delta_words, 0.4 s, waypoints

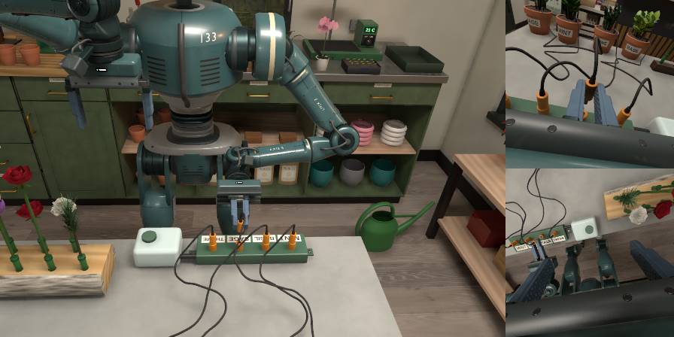R -239 333 630, 0 100 0, -100 0 -6, 110. L -4 627 688, 7 24 -97, -100 -1 -7, 14. Base. Camera 1562, 2 56 83, 100 -4 0

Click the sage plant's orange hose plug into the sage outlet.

R right 0 L down 17 tipaway 0 close 14 B500500500
